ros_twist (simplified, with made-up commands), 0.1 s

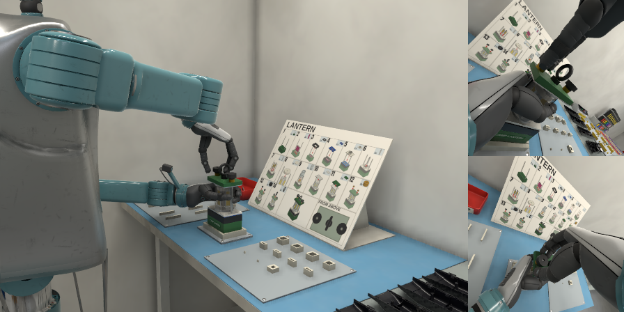R 502 115 168, 0 0 -100, 87 -49 0, 32, tips 15 23 125, 24 70 125, 6 70 126. L 503 43 102, 9 -100 -1, -100 -9 -2, 8, tips 21 -37 122, 24 -66 124, 7 -54 122. Base. Camera -90 -911 455, 52 83 -21, 85 -53 1

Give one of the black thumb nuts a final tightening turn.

right_twist: {linear: {x: 0.000, y: -0.009, z: 0.104}, angular: {x: 0.00, y: 0.00, z: 0.56}}
right_gripper: {position: 0.033}
right_thumb: {thumb_x: 0.005, thumb_y: 0.013, thumb_z: 0.000}
right_index: {index_x: 0.000, index_y: 0.000, index_z: 0.000}
right_middle: {middle_x: 0.000, middle_y: 0.000, middle_z: 0.000}
left_twist: {linear: {x: 0.000, y: 0.000, z: 0.000}, angular: {x: 0.00, y: 0.00, z: 0.00}}
left_gripper: {position: 0.000}
left_thumb: {thumb_x: 0.000, thumb_y: 0.000, thumb_z: 0.000}
left_index: {index_x: 0.000, index_y: 0.000, index_z: 0.000}
left_middle: {middle_x: 0.000, middle_y: 0.000, middle_z: 0.000}
cmd_vel: {linear: {x: 0.000, y: 0.000}, angular: {z: 0.00}}
